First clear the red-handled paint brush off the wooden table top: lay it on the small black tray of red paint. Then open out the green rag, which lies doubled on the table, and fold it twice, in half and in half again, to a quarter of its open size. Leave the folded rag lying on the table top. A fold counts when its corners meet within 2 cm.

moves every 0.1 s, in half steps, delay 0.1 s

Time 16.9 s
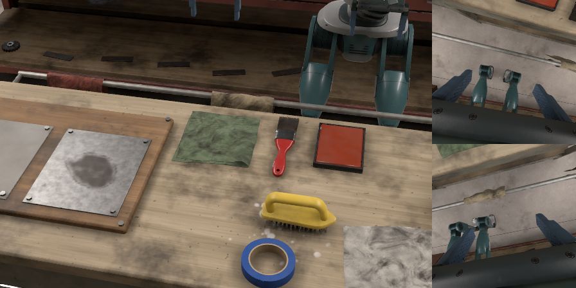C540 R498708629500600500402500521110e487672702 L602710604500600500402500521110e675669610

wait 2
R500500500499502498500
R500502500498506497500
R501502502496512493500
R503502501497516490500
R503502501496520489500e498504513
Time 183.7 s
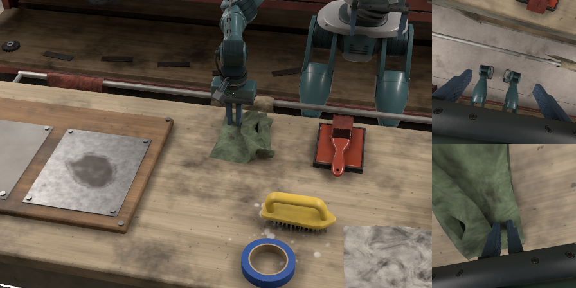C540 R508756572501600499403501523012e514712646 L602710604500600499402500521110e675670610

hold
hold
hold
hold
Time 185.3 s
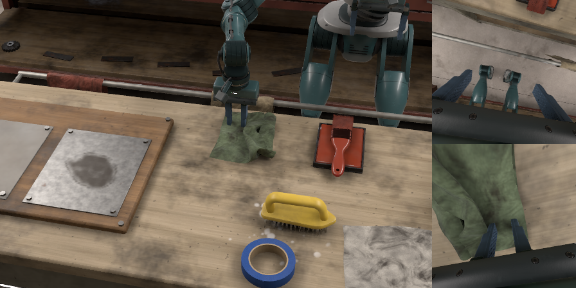C540 R511756572501600499403501523032e514712646 L602710604500600499402500521110e675670610

R514512497500502500540
R512512498500500500540
R512512498502500499540
R514512497502500499540
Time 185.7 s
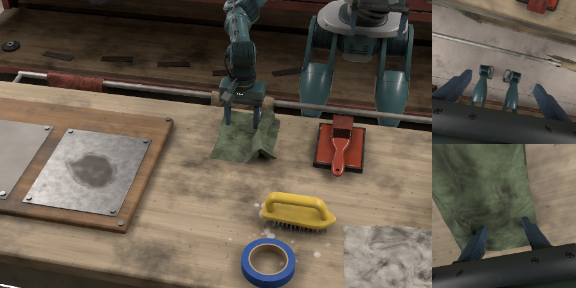C540 R514756571500600499403500524067e516713645 L602710604500600499402500521110e675670610

R519512496502500499534
R519514496500500500500
R517512497
R517512497
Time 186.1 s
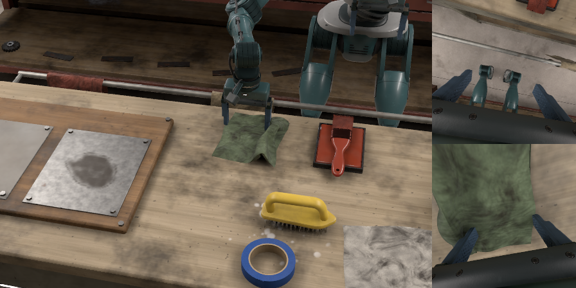C540 R517756570501600499403501524104e517713644 L602710604500600499402500521110e675670610

R517512497
R512512498
R506512499
hold
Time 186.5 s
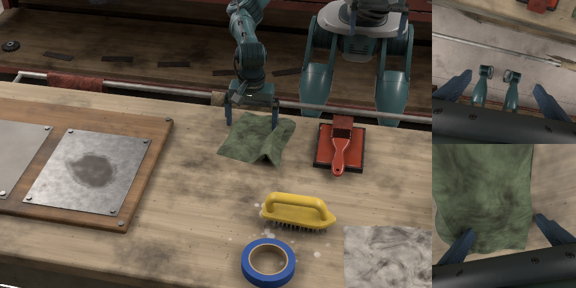C540 R520756569502600499403502524110e518713644 L602710604500600499402500521110e675670610

hold
hold
R498490501499500503500
R498476501499502505500
R500458500497502506500
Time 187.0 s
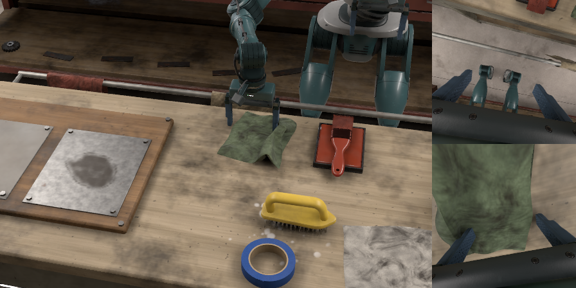C540 R520756569502600499403502524110e518713644 L602710604500600500402500521110e675670610

R509450499496502505500
R531462498497506502500
R555482496498510501500
R571496496501510502500
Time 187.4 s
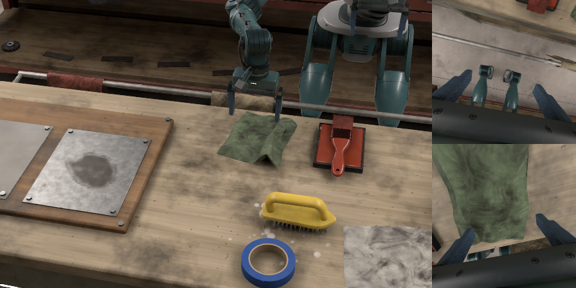C540 R523747569499600496403500526110e517711643 L602710604500600500402500521110e675670610

R570502497501508502500
R555504496500506500500
R537504497500506500500
R520502498
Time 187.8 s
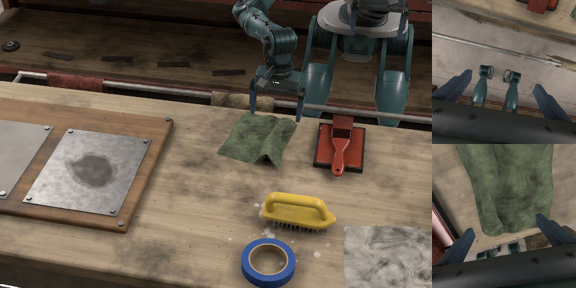C540 R536747568497600496405499532110e522712641 L602710604500600500402500521110e675670610

hold
hold
hold
R500502500500500500460
R499506503499500498460
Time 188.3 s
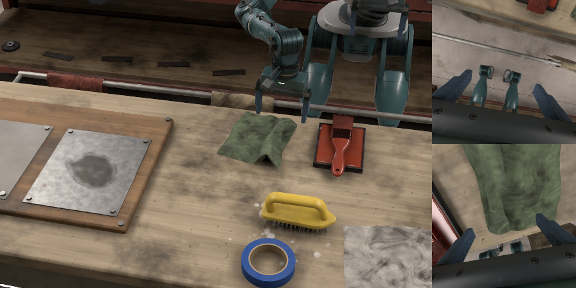C540 R539747568497600496406499534110e523713640 L602710604500600500402500521110e675670610

R500510504499500498460
R500510504
R504510502
R502512503500498500460
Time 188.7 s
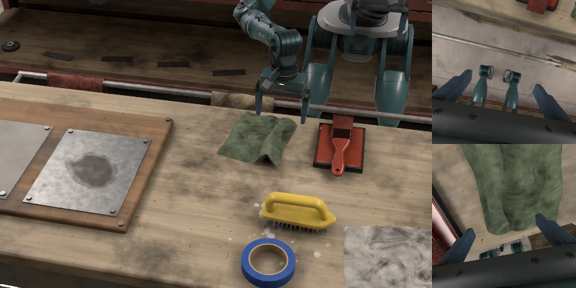C540 R539749569498600496406500534104e522714641 L602710604500600500402500521110e675670610

R502512503499498498460
R502512503499500498464
R502510503
R502510503
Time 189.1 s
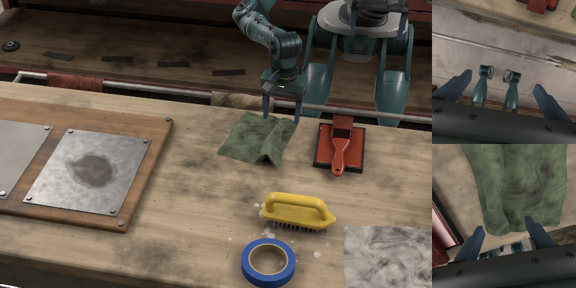C540 R539751569499600495406500533068e522716642 L602710604500600500402500521110e675670610

R499510503
R499512503499500498500
R502512503
R502510503
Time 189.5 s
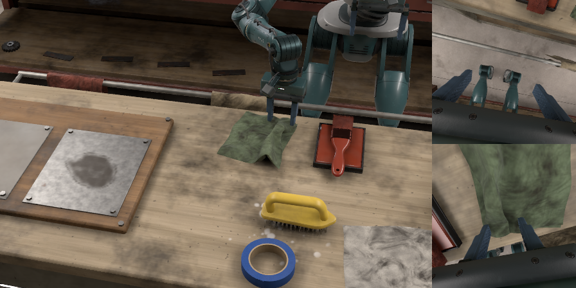C540 R539753570499600495406501533050e521717643 L602710604500600500402500521110e675670610

R501510502
R501512502
R501512502
R500512500
